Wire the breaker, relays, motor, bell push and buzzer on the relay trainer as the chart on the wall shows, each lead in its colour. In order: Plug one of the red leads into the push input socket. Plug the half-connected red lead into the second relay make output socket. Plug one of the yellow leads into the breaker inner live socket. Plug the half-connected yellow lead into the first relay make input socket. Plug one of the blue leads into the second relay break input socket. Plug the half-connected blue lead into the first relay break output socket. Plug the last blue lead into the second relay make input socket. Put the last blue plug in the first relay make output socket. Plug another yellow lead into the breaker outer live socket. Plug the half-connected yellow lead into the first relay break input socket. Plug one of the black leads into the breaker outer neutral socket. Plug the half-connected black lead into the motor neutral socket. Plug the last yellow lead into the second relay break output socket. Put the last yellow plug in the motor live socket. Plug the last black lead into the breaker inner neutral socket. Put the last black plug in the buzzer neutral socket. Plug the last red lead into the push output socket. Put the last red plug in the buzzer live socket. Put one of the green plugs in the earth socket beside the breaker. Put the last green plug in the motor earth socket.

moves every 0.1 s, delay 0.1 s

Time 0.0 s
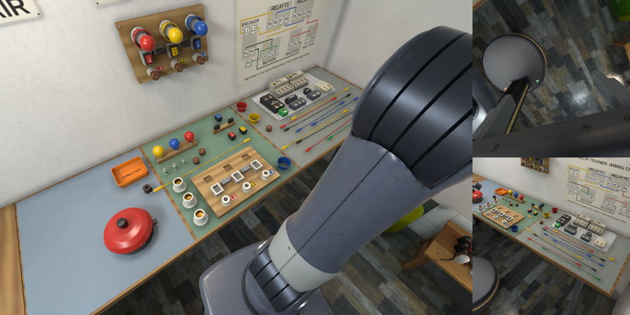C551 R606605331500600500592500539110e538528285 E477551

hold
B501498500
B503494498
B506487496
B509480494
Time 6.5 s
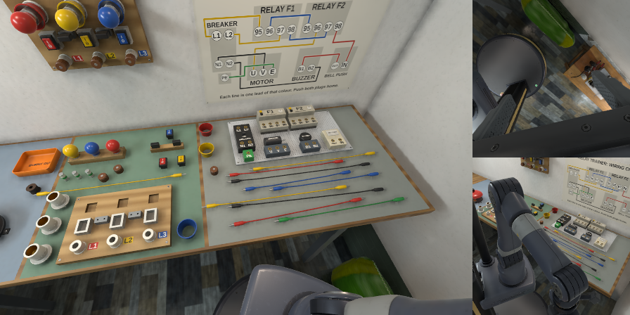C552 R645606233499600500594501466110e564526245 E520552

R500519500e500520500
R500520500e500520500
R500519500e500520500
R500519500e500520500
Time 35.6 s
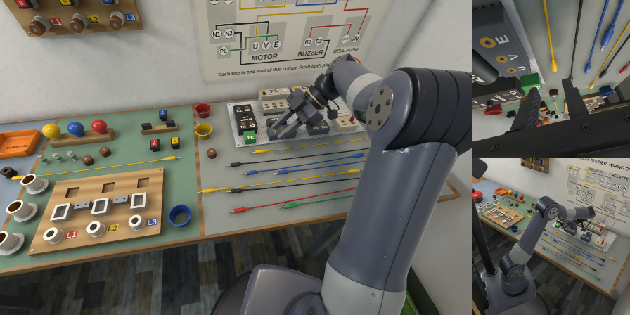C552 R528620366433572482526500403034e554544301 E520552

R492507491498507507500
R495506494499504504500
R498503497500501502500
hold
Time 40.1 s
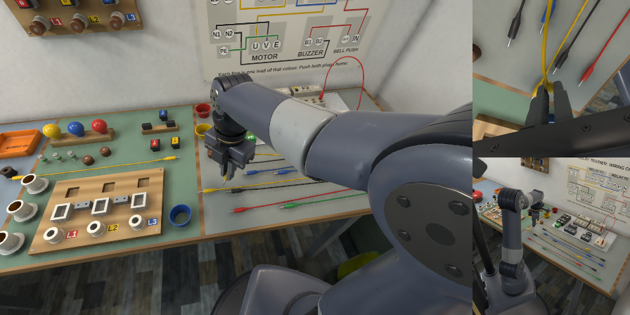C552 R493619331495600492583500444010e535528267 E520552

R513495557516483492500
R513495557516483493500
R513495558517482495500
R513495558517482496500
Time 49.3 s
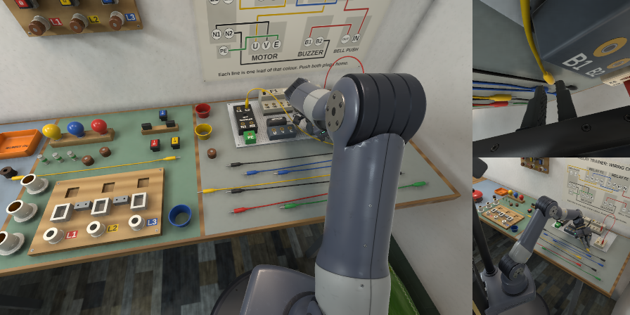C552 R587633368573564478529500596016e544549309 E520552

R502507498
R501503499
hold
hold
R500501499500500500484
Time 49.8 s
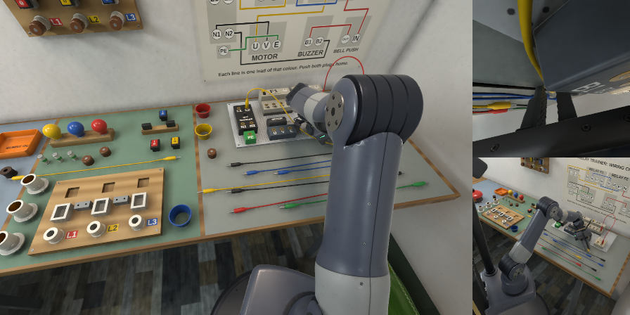C552 R588635368573564478529500596016e545551310 E520552

hold
hold
R501501500
hold
hold
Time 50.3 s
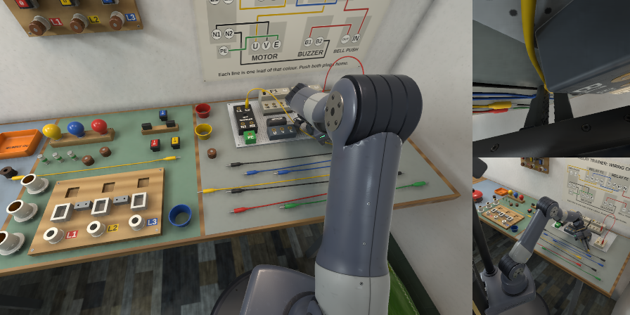C552 R588635368574564477529500596010e545551311 E520552

R500497500
R500492500
R499481500501501502500
R498472500502504505500
R497463500503507508500
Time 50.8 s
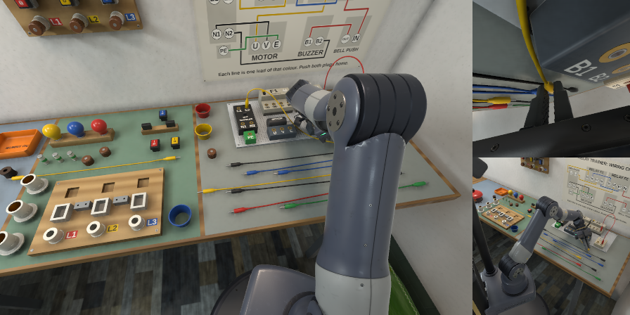C552 R588631368573565478529500596010e545549309 E520552

R497457500504510512500
R497452501507512515500
R497450502509514517500
R495450503510515518500
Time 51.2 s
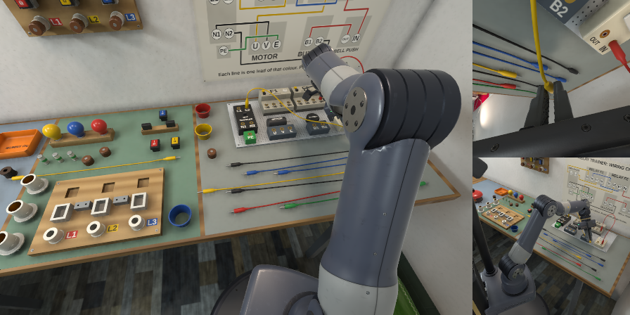C552 R586614369557578473543500591010e548544303 E520552

R493453506510515517500
R490456508512514517500
R487461511513513517500
R483467514514513516500
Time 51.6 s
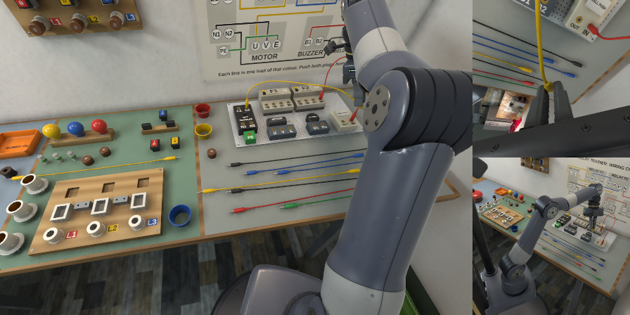C552 R583593371528593478562500579010e553543301 E520552

R479474519514513515500
R473482525514514513500
R468492530514515511500
R465504533514516510500
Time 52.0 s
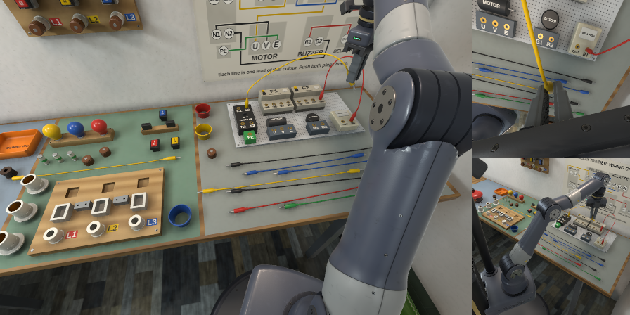C552 R575582379506600493575500567010e555545303 E520552

R465514533515516510500
R467523531516516509500
R469528529518516508500
R472533527520515507500
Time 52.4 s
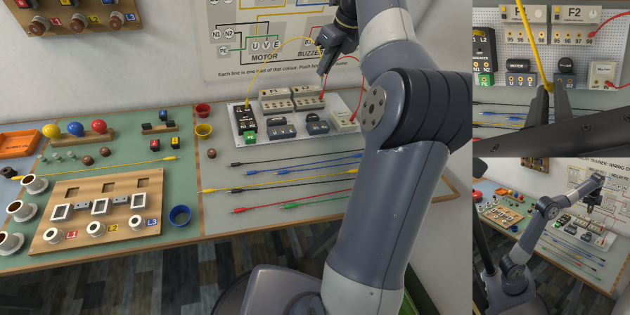C552 R558587395491598518590500544010e552544302 E520552

R474536525520515507500
R476538523520515505500
R478539521519514504500
R483535515515511502500
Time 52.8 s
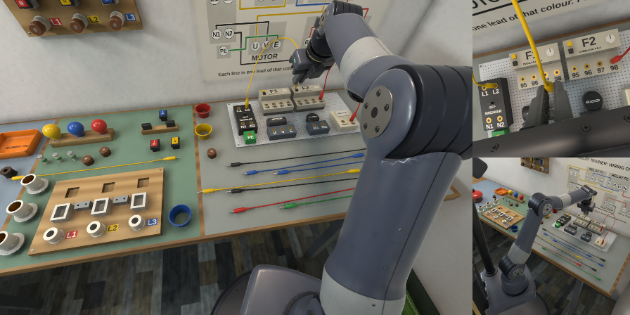C552 R546602407489587548598500522010e548539295 E520552

R489531510511508501500
R494524506507505500500
R497517503504502500500
R500510500
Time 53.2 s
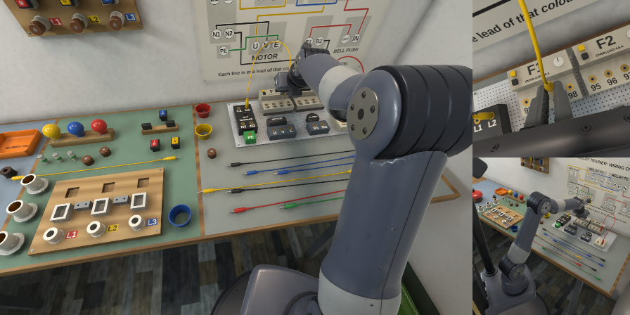C552 R541615412494578562600500509010e544540297 E520552

R501506499
hold
hold
hold
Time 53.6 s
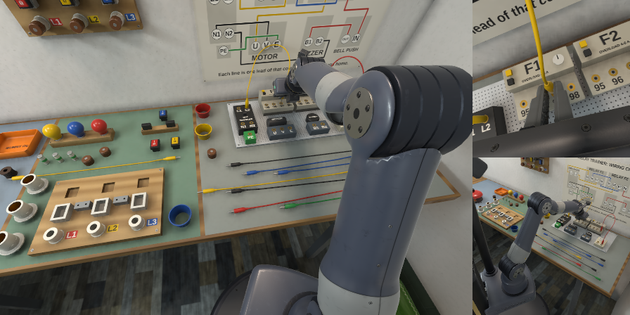C552 R540619413495577564600500508010e544540298 E520552

R500501498
R500504497
R501505498
R501504499
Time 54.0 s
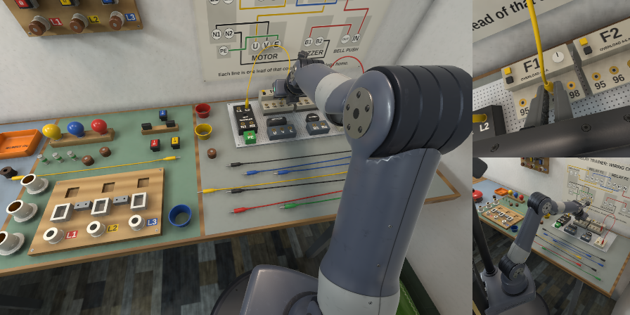C552 R540620412495577564600500508010e544540298 E520552

R501503499
R500503499
hold
hold
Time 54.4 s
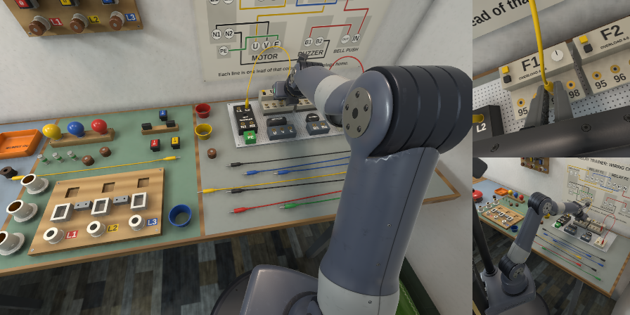C552 R540622413495576564600500508010e544541298 E520552

hold
R501506499
R501512499
R501516499
R500518499
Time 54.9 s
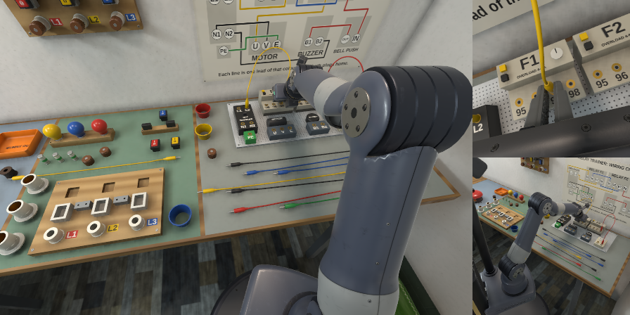C552 R540623413494576565600500508010e544541299 E520552

R500519499
R501516499
R501514499
R501510499
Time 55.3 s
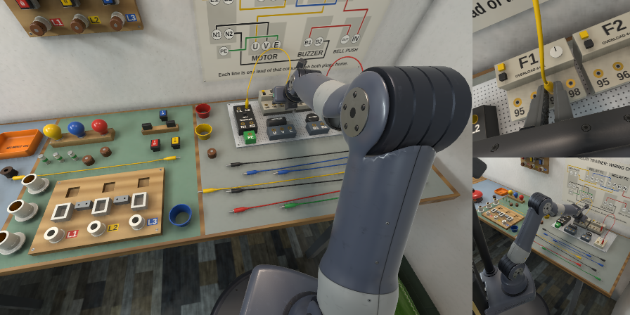C552 R540625413494574567600500508010e544541300 E520552

R501505499
R501500498
R501499498
hold
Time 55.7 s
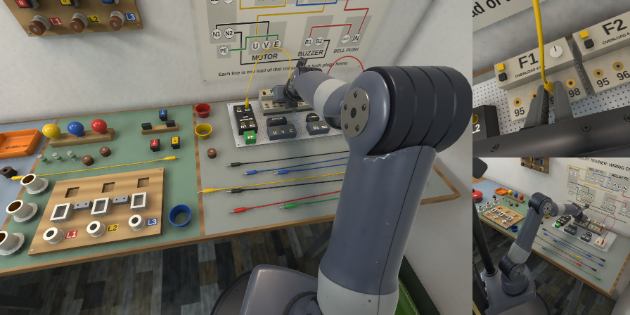C552 R540624413494576565600500508010e544541299 E520552

hold
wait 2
R501498498499500500510
R501498499499500500507
R500498499500500500500
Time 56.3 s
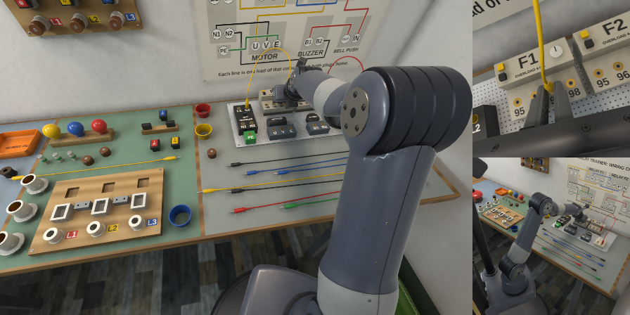C552 R540625413494576564600500509010e544541299 E520552

hold
hold
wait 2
R501498498
R501496497
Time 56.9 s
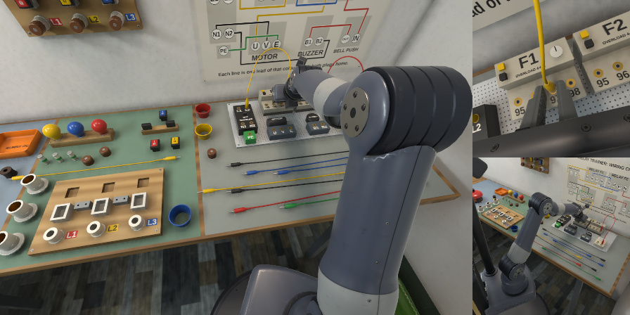C552 R540624412495577564600500509017e544541299 E520552

R501491494
R501486490
R503482486499498500500
R506481484496496500500
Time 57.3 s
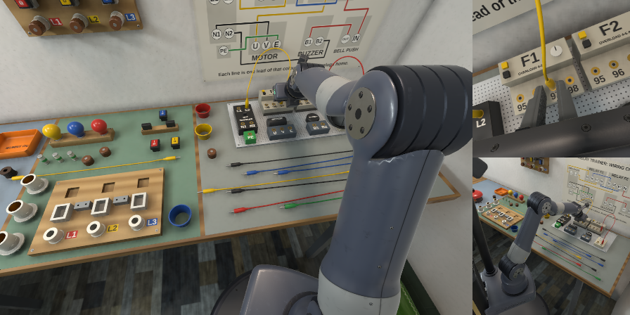C552 R540622411494577564600500509017e544539296 E520552

R509485482493493499500
R511490482490490498500
R515495481487486497500
R517500480485483496500
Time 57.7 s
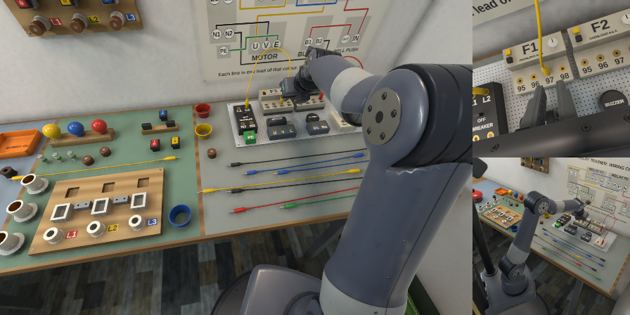C552 R544615403490583555598500519017e547537291 E520552

R519502480484482495500
R519501480485483494500
R519502480485483493500
R519502480485482491500
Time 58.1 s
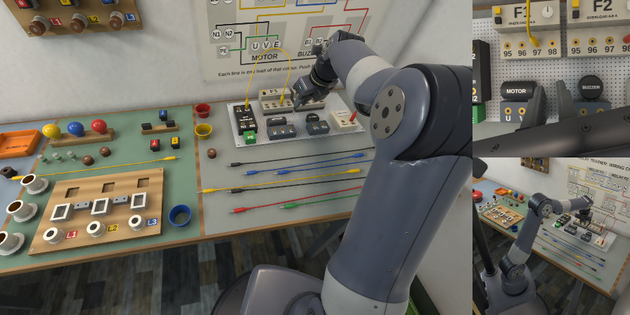C552 R551615396485593534591500541017e551539295 E520552

R518502481486482490500
R518501481487482490500
R519502480488483489500
R519501480488483488517
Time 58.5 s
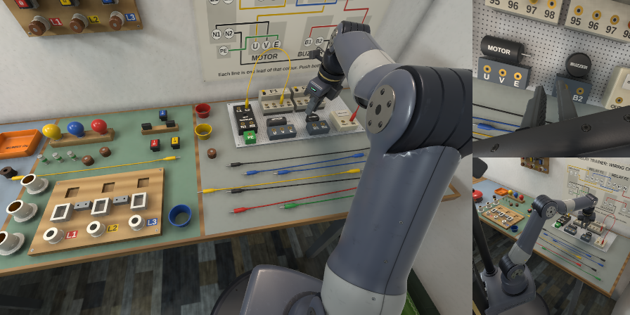C552 R560616386493599508575500567017e552542299 E520552

R518501481489483487500
R518502481490482486500
R518501481491482486500
R518501481492483485500
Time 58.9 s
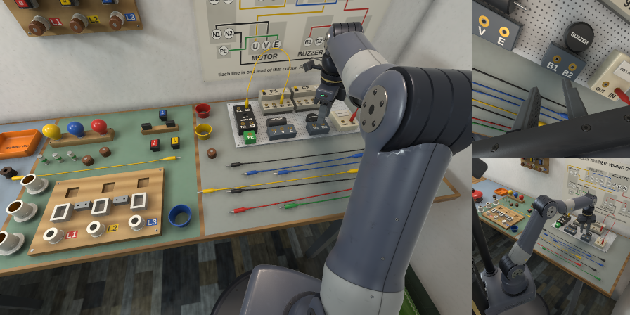C552 R568617378513599492554500584034e551543300 E520552

R518501481493483484500
R518501482494482484500
R518501482496482484500
R517501481497483484500
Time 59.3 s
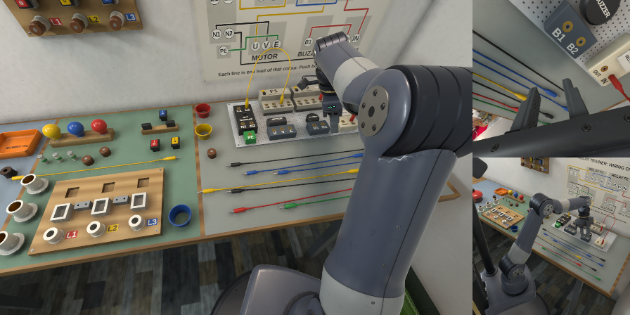C552 R575617371535593488533500594034e548540296 E520552

R518502481498483484500
R518503482498483484500
R516505482499483484500
R515507483501484485500
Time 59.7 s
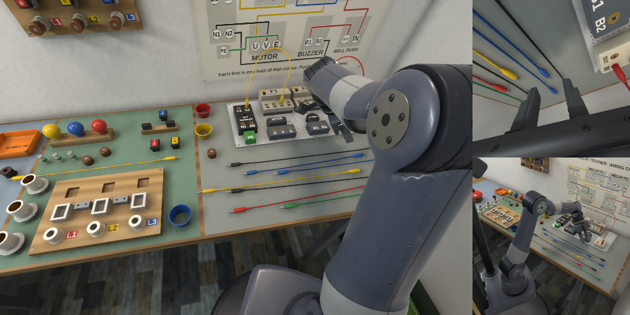C552 R584619363561579498503500600034e546535288 E520552

R513508486501487488500
R509508490501491491500
R505506494501495495500
R503504496501497497500
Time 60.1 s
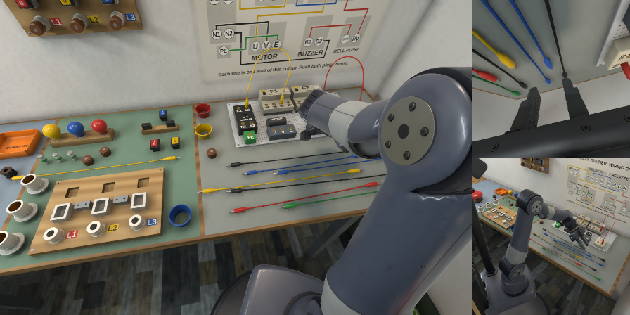C552 R589622357574566512483500599034e545532282 E520552

hold
hold
R501500500500500500482
R503502500
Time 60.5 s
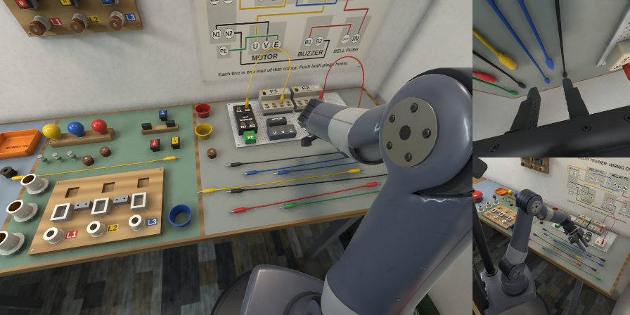C552 R590623356575564515480500598034e545532282 E520552

R505505501
R509510502
R512515504
R513517504
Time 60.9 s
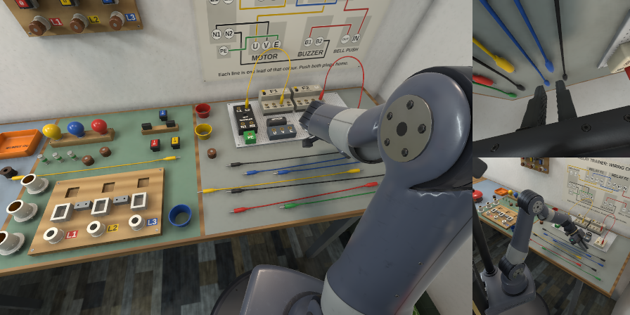C552 R592626357575564515480500598016e546533284 E520552

R512516503
R509513502
R505511501
R503508500
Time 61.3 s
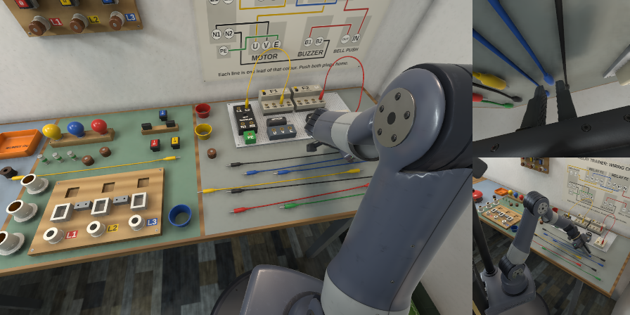C552 R596632358575564515480500598016e548536290 E520552

R502505499
R501502499
hold
R501501499500500501484
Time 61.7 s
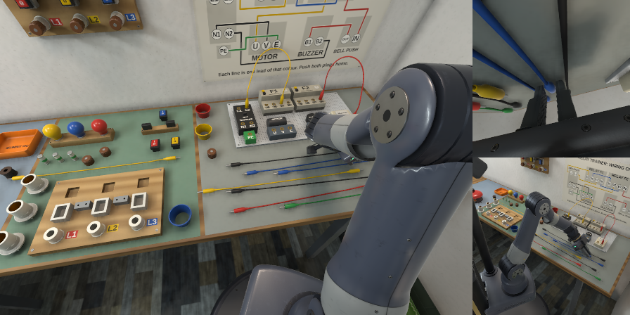C552 R598635359575564515480500598016e549537292 E520552

hold
hold
R500501500500500500500
hold
hold
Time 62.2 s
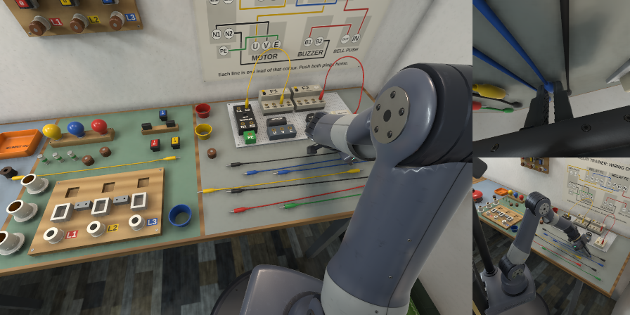C552 R598635359575564515481500598010e549537291 E520552

R500497500
R499493500
R497486501500502502500
R495482504500504504500
R493480508499508506500
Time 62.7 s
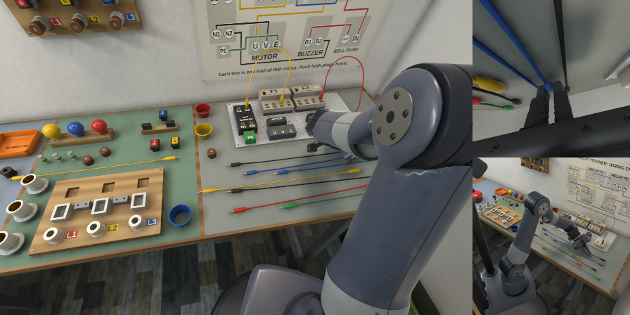C552 R597632359575565514482500598010e548536290 E520552

R491480511499511509500
R489484515499514513500
R488487518500517516500
R487491520501518517500
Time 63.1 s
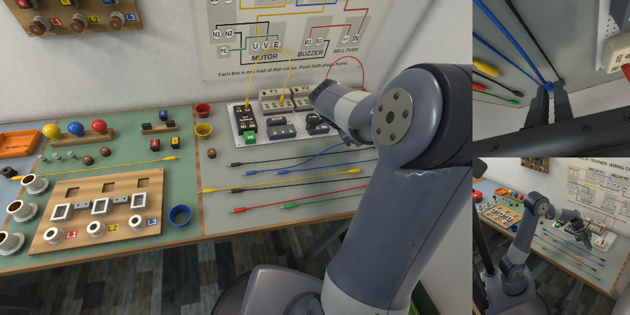C552 R593624364566575502498500600010e548536291 E520552

R486492520502518517500
R486493519504518516500
R487493519505519516500
R487493519506518516500
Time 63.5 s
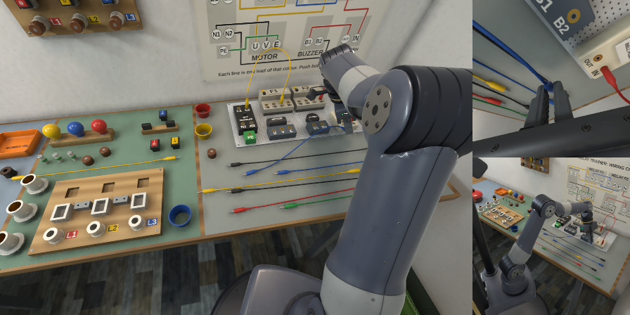C552 R587621372546588489522500598010e551542300 E520552

R486494519507518516500
R486495519508518515500
R486496520509518514500
R486496519510519513500
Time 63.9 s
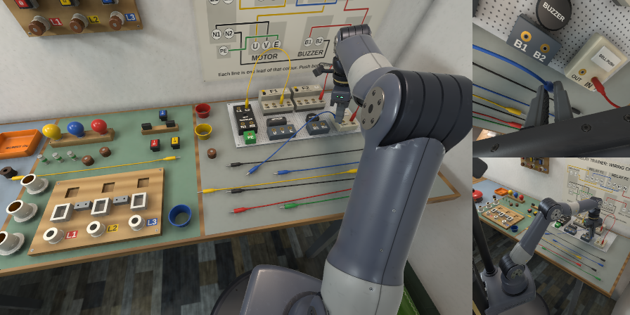C552 R580618382518598489551500586010e555547306 E520552

R486496519511519513500
R485495520512518513500
R485495520513518512500
R486496520514518510500
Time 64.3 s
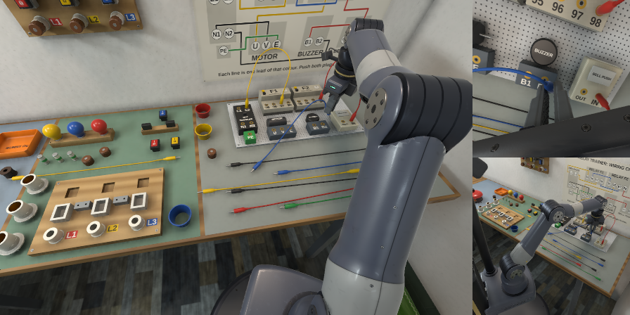C552 R573617391497600503574500568010e558548307 E520552

R486496520514518509500
R485495520515518508500
R485495520516518507500
R485496520516518507500
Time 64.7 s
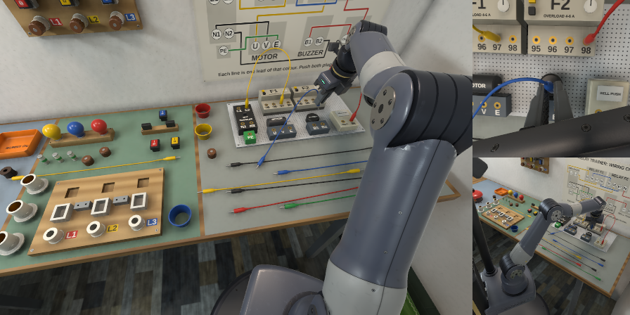C552 R567615400487595527590500544010e557545303 E520552

R486496520516518506500
R486496520516518504500
R487497519515516502500
R490501515512513501500
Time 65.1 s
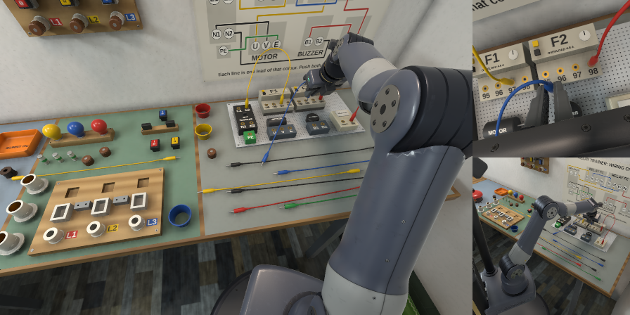C552 R560614410490585552598500518010e553542299 E520552

R493505511509510501500
R496508506505505501500
R499509502502502500500
R500507501
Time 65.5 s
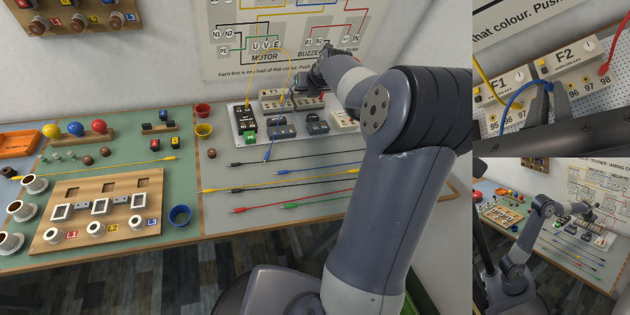C552 R557617415498577564600500503010e550541299 E520552

R500505500
hold
hold
hold
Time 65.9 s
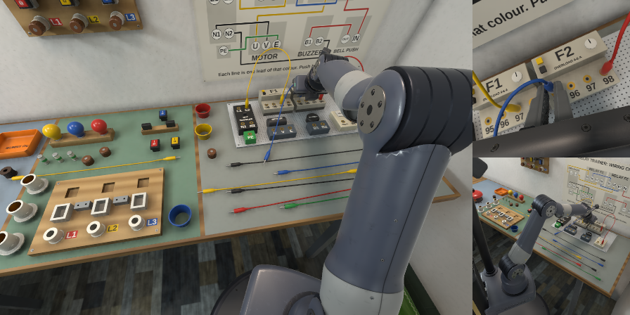C552 R557619416498577564600500502010e550542300 E520552

R501502498501500500500
R501504497
R500504498
R500503499
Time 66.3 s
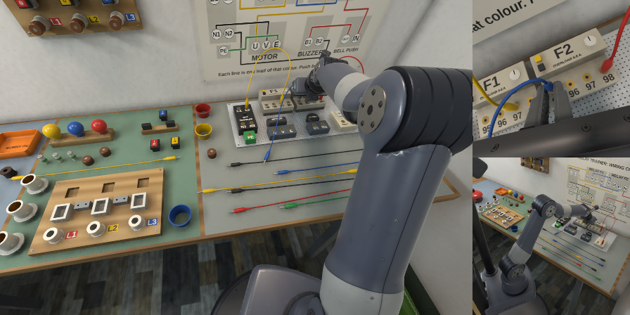C552 R557621415499576565600500502010e550542300 E520552

R500503499
R501503499
hold
hold
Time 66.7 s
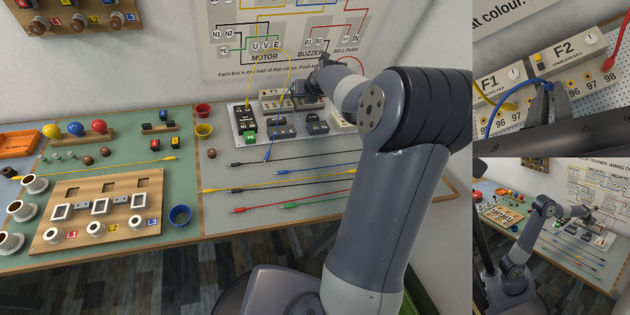C552 R557622415498576565600500502010e550542300 E520552

R500507499
R500512499
R501516499
R501518499
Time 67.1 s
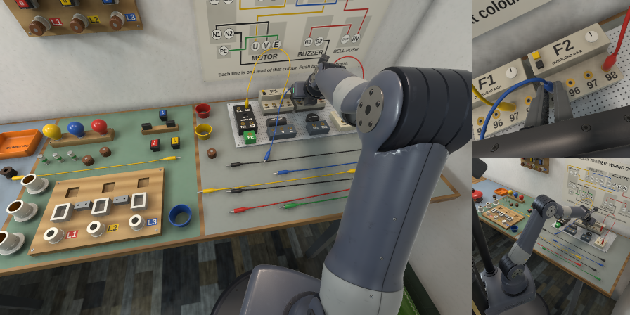C552 R557623416499575566600500502010e550543301 E520552

R501520499
R500518499
R500513499
R500510499
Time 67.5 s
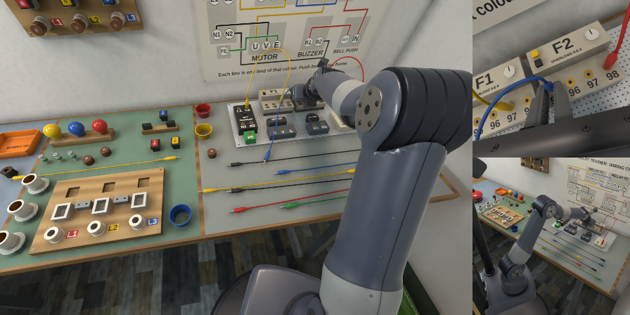C552 R557625416499574567600500502010e550543302 E520552

R500504498
R500499498
R500498498
hold
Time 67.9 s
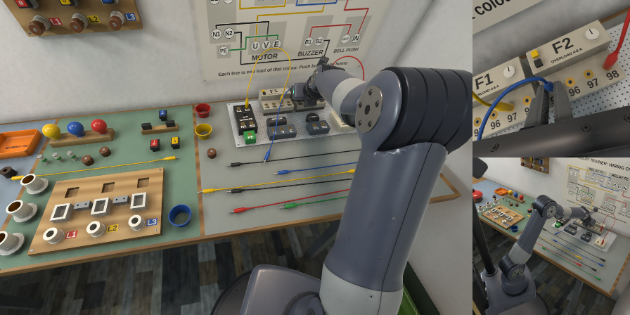C552 R557624415499576566600500502010e550543301 E520552

hold
R500498498500500500510
R500498498500500500507
hold
